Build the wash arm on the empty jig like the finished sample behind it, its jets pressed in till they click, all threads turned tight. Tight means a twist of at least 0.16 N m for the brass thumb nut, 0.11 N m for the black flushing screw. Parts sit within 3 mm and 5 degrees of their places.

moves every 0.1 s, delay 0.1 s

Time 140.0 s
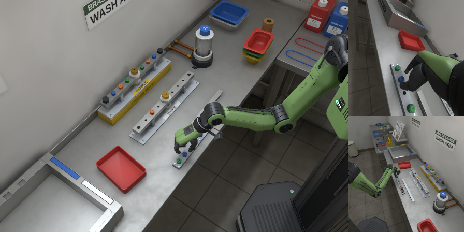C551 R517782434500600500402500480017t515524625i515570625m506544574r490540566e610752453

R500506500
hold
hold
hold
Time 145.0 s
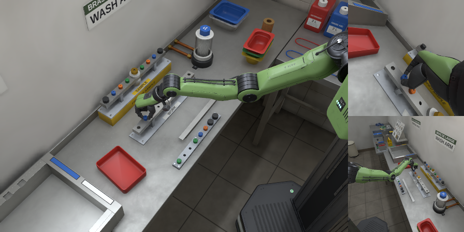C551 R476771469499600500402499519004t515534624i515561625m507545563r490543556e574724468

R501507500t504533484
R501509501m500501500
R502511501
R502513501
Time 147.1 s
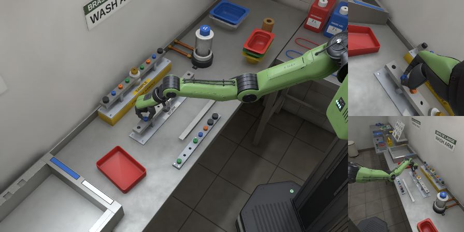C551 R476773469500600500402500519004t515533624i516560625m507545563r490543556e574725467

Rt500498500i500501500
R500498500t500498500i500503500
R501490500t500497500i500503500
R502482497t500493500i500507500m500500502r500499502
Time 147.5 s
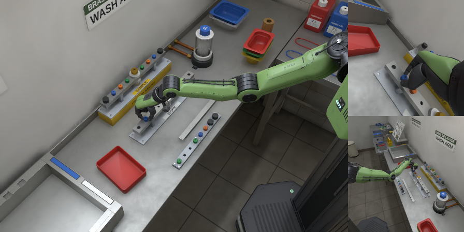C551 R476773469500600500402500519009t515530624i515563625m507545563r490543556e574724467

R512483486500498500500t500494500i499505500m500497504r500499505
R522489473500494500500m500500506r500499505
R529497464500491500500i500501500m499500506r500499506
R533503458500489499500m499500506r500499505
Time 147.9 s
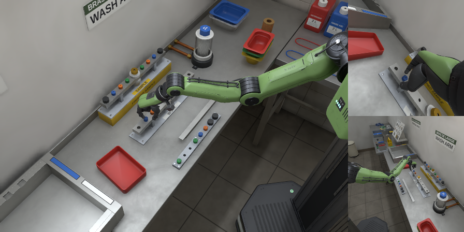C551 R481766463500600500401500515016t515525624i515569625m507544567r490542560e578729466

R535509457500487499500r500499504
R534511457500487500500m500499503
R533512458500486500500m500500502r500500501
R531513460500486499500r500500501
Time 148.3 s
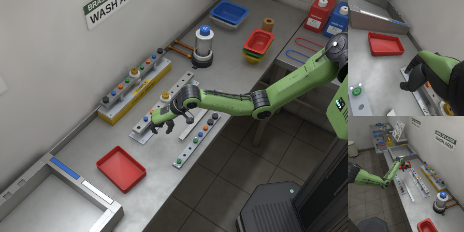C551 R496769446500600500400500497017t515524624i515569625m506543573r490540565e590741459

R528514464500487499500
R524515469500489500500
R519517475499492500500
R514518482499494499500
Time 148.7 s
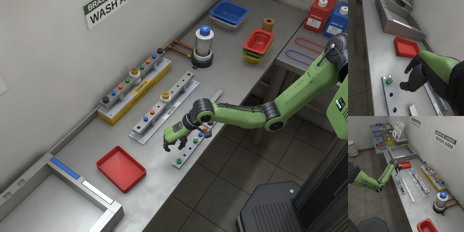C551 R508775431500600501403500478017t515524624i515569625m506543574r490540566e600747450

R507517490
R502516496500499500500
R500513499
R500510500
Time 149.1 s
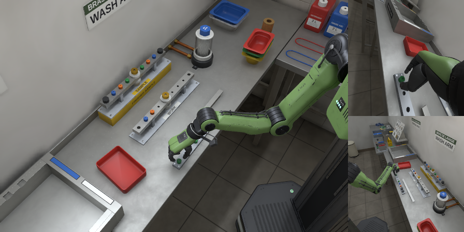C551 R511782426500600500404500472017t515524624i515569625m506543574r490540566e604748447

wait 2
R500500500
hold
Rt501503500i500496500
Rt501504500i500495500
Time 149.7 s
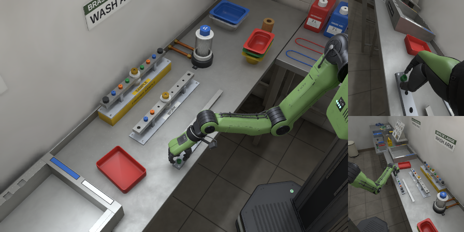C551 R511785426500600500404500472017t515524624i515569625m506543574r490540566e604749448

R500501500
Rt500503500i500495500
Rt500503500i500495500
Ri500495500
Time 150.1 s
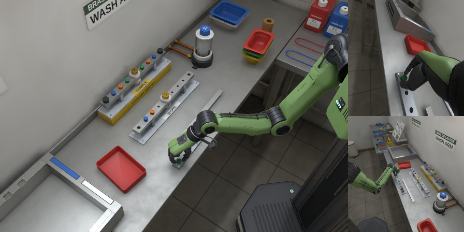C551 R511785426500600500404500472010t515528624i516564626m506543574r490540566e604749448

Rt499503500i500494500
Rt500501500i500497499
Rt500506498i501493497m500500499r500500499
Rt501512496i502489495m500500497r500500497
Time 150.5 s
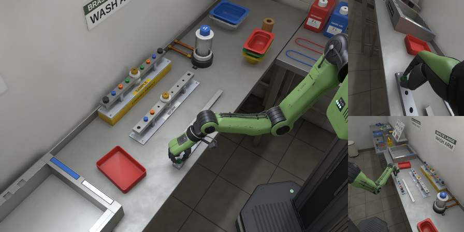C551 R511785426500600500404500472008t515529624i515560626m506544574r490540566e604749448

R500499500t501514496i502488496
R501491501i502488496m500500497r500500497
R500482503500501500500m500500497r500500497
R495477513500504500500m500500497
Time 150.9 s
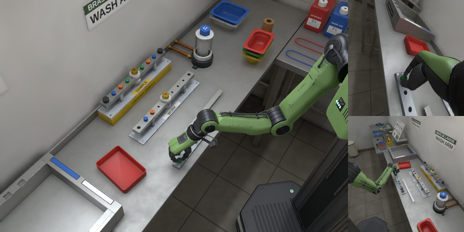C551 R511782426500600500404500473006t515531624i516559625m506544571r490540563e604749448

R490476525500509500500m500500497r500500497
R486477537500513500500
R483481545500516500500m500500497r500501497
R482484548500517500500
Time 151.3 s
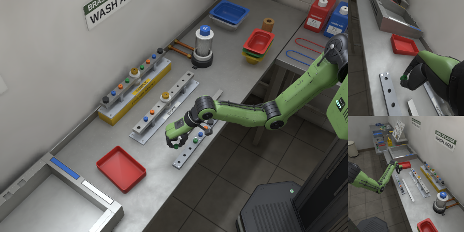C551 R507773438500600500401500487006t515531624i516559625m506544568r490540559e600747453

R482486549500517500500
R482487550500517500500t502513496m500500497r500501498
R482488550500517500500
R483490549500516500500
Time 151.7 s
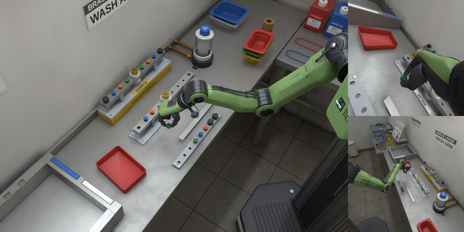C551 R499767459500600500401500513006t515531624i516559625m506544564r490542557e593743465

R484491547500515500500
R485494542500513500500
R487496537501510500500
R490500531501508500500
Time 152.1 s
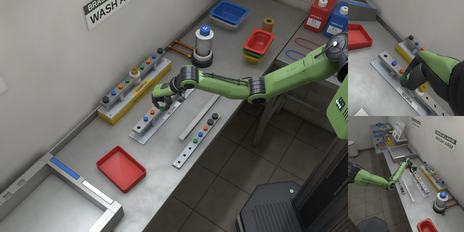C551 R492764478500600500406501534006t516531624i516559625m506544563r490542556e587736475

R492504525500507500500
R495508517500504501500
R498509509
R500506503
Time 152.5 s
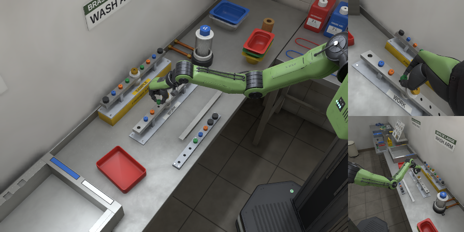C551 R489766487500600500409500541006t516531624i516559625m506544563r490542556e584733479

R500502501
R500500500500500500500
hold
R500500500
R500502500
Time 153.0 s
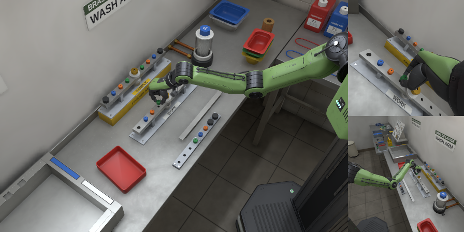C551 R489767487500600500409500541006t516531624i516559625m506544563r490542556e584733480

R500504500
R500505501
R500505501
R500505501
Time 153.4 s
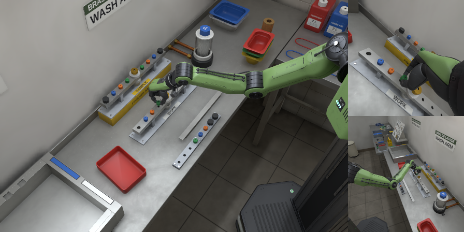C551 R489769488500600500409500541006t516531624i516559625m506544563r490542556e584733480

R500505500
R500504500
R500504500
R500504500
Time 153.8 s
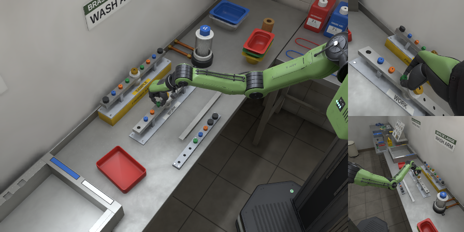C551 R489771488500600500409500541006t516531624i516559625m506544563r490542556e585733480

R500504499500499500500
hold
hold
hold
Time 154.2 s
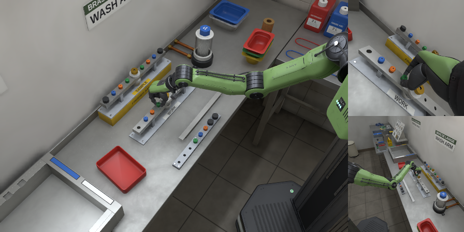C551 R489771488500600500409500541006t516531624i516559625m506544563r490542556e585733479

Rt502521493i504479492m500501500r500501500
R501503500t504532486i506469484
R501504500
R501505500t505533485i504468483
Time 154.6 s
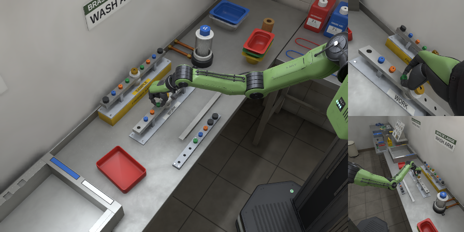C551 R489772488500600500409500541005t515532623i518559625m506545563r490543556e585733479

R501508501
R501511501
R502513502
R503515502
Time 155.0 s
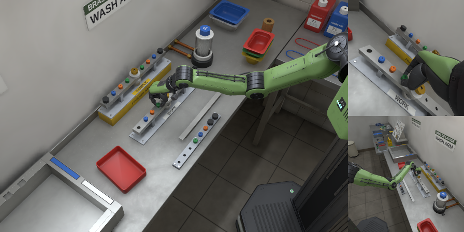C551 R489772487499600500409499540005t515532623i516559625m506545563r490543556e585734479

R503518502
R502517502
R503517502
hold
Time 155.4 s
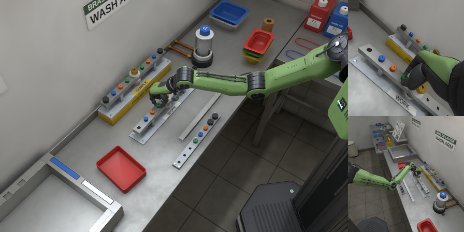C551 R489774488498600500409498540004t515533623i516559625m506545563r490543556e585734479

R502512502
R501506501
R500501501
R500498500
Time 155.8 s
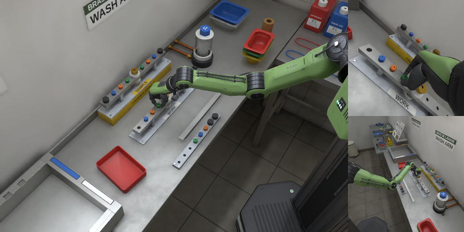C551 R489773488499600500409499540005t515532623i516559625m506545563r490543556e585734479

R500497500
hold
hold
R500498500t502517494i503482493
R500499500t500499500i500499500
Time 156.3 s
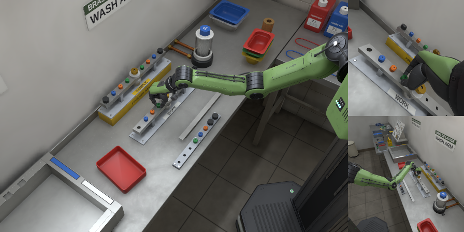C551 R489773488500600500409500541005t515532623i516559625m506545563r490543556e585734479

Rt500499500i500501500
R500497500t500498500i500503500
R500489500t500498500i500503500
R503482498500501500500t500494500i499507500m500500502r500499502
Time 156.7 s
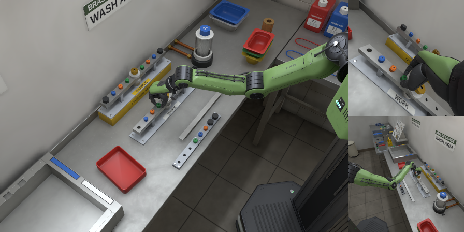C551 R489772488500600500409500541009t515529624i516562625m506545563r490543556e585734479

R513483488500499500500t500495500i499507500m500501504r500498506
R525489477500496500500m500500505r500497507
R533497468500493499500i500502500m500497505r500498506
R538504464500491499500t500500501m500497505r500499504
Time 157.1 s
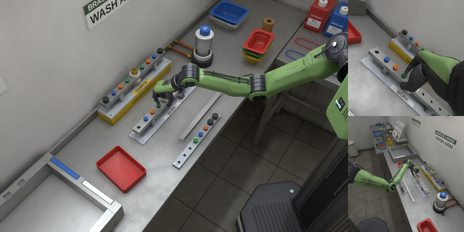C551 R496766481499600500407499537018t515524624i515569625m506545568r490540562e589737479

R539509462500489500500m500499505r500500503
R539512462500488500500
R538513463500487499500
R536514464500487499500m500501502
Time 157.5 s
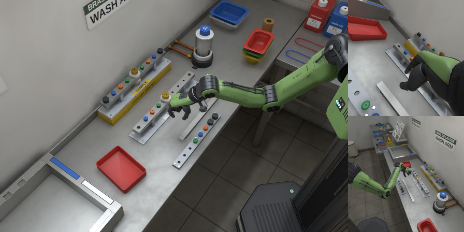C551 R513770466500600500402499521017t515524625i515569626m507543573r490540566e602747475

R531515468500488499500
R527516472500489500500
R520517479500491500500
R515518485500494500500
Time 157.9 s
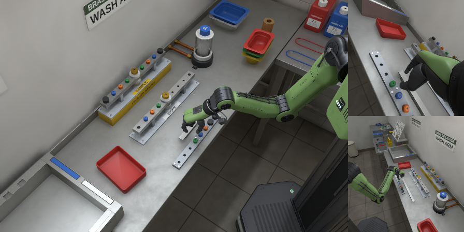C551 R526776453500600500400500504017t515524625i515569626m507544574r490540566e616754468

R508517491500496500500
R503515496
R500513499
R499510499
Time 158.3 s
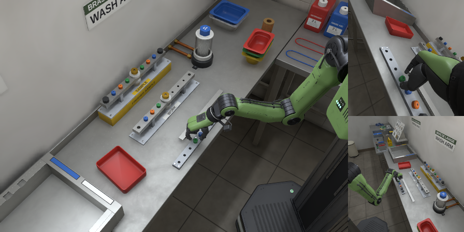C551 R529783450500600500400500499017t515524625i515569626m507544574r490540566e622756465

R500506499
R500502500500500500500
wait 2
R500499500t500505500i500495500
Rt500506500
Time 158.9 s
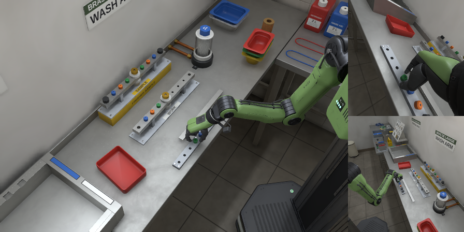C551 R528785450500600500400500499017t515524625i515569626m507544574r490540566e622756465

Rt500506500i500494500
R500499500t500505500i500494500
Rt500505500i500494500
Rt500503500
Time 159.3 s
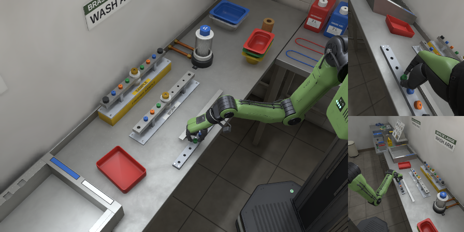C551 R528785450500600500400500499008t515531625i515563626m507544575r490540566e622756465

Rt501506498i501494498m500500499
Rt501511496i502489496m500500497r500500497
Rt502516494i503486494
R501499500m500500497r500500497
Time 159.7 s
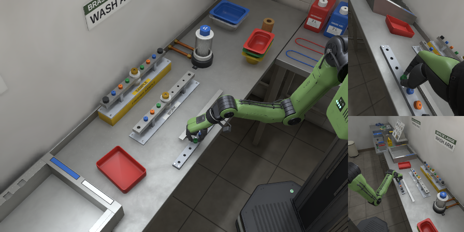C551 R528785450500600500400500499006t515532625i515561626m507544574r490540565e622756465

R501491500i502486495m500500497r500500497
R499481501500502500500m500500497
R495472510500506500500t501514496m500500497r500500497
R491468521500510500500
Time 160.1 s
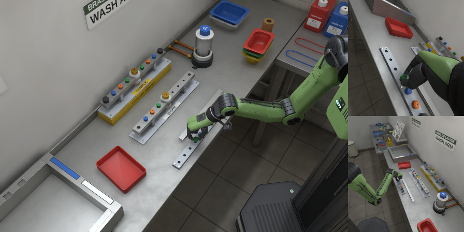C551 R529781451500600500400500500005t515533624i516561625m507544570r490540561e621756465

R486472532500514499500m500500497r500501497
R483478539500517499500
R482484543500519500500m500500497r500501498
R481488545500519500500
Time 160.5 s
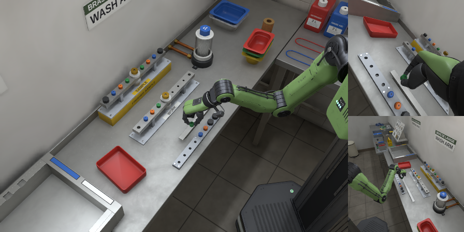C551 R523769463500600500402500519005t515533624i516561625m507544566r490541558e612752474

R481490547501519500500m500500497r500501498
R481491547501519500500
R480492548500518500500
R481494547500517500500
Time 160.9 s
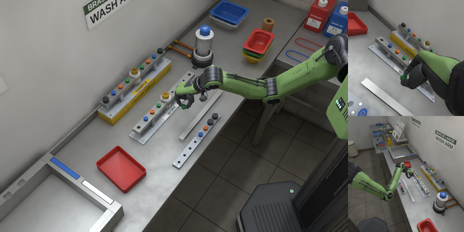C551 R515764482501600500411501546005t515533624i516561625m507544563r490542556e603745485

R483496544501515501500
R485498539501512501500
R488502532500509500500
R490505526500507500500
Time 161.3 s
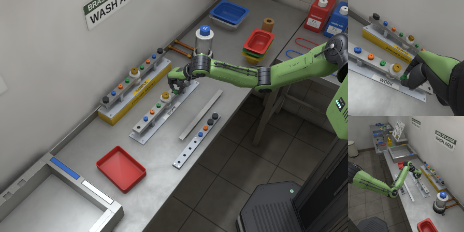C551 R507763501500600500424500565005t515533624i516561625m507544563r490542556e596738492

R494509517
R497510509
R500507503
R501502501
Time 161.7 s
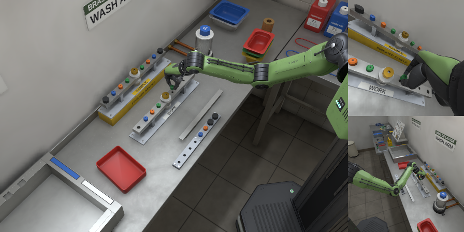C551 R504766508501600500428501570005t515533624i516561625m507544563r490542556e594735494

hold
hold
R500502500
R500504500
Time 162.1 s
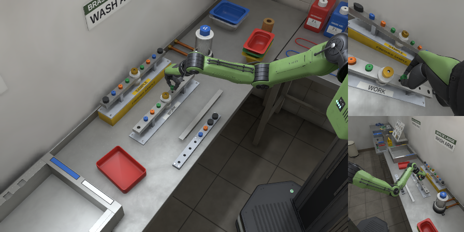C551 R504767509500600500428500570005t515533624i516561625m507544563r490542556e594735494

R500505500500499500500
R500504500t502515496m500501500r500501500
R501505500
R501505500
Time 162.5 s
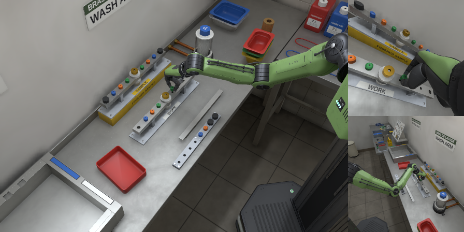C551 R504769509500600500428500569005t515533624i516561625m507545563r490543556e595736494

R500505500
R500504500500499500500
R500504500
R500503500
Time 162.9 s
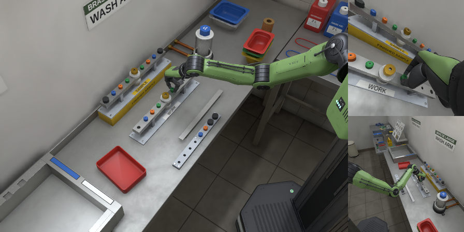C551 R504771509500600500427500568005t515533624i515561625m507545563r490543556e595736494

R500503500
hold
hold
R501503500t503518494i503482494
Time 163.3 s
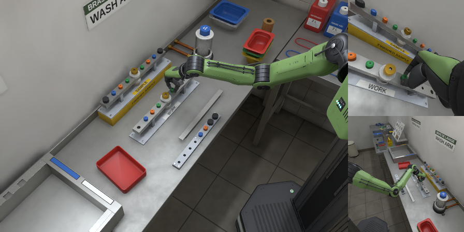C551 R504771509500600500427500568005t515533624i515561625m507545563r490543556e595736494

R501504500t504529488i505472488m500500501r500500501
Rt505534483i507467483
R500506500i507466483
R501508501t505534484m500500499
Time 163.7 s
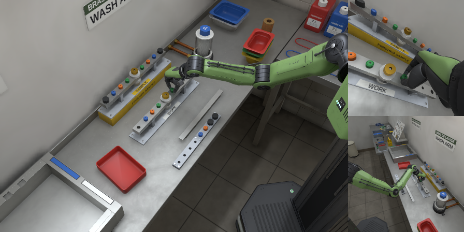C551 R504772509500600500427500568004t515534624i516561625m507545564r490543556e596736494

R502510501500499500500r500500499
R502513501
R503515502
R503518502
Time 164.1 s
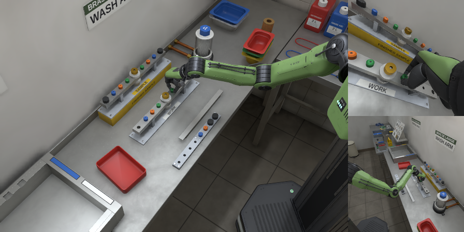C551 R504772509498600500426499568004t515534624i515561625m507545563r490543556e596737494

R503518502
R504516502
hold
R502511502
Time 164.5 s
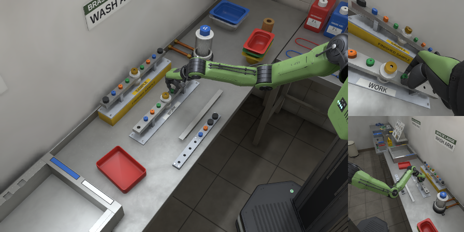C551 R504774509498600500426498567003t516534624i515561625m507545563r490543556e597737494

R501506501
R499502501
R499498500
R499497500
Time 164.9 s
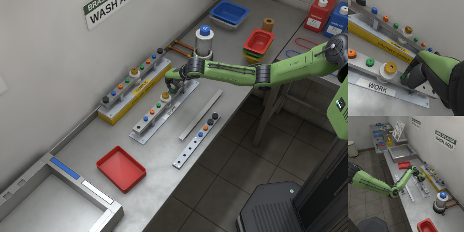C551 R504773509500600500426499568004t516534624i515561625m507545562r490543556e596737494

hold
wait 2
R500499499t503528488i505472487
Rt501511497i502489497
Rt500499500i500501500
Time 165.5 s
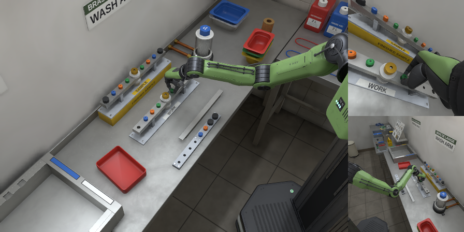C551 R504773509500600500426500568004t515534624i516561625m507545562r490543556e596737494

R500497500500501500500t500498500i499502500
R500490499t500497500i499503500
R503482497500502500500t500497500i499503500
R512483486500500500500t500493500i500506500m500500502r500498504
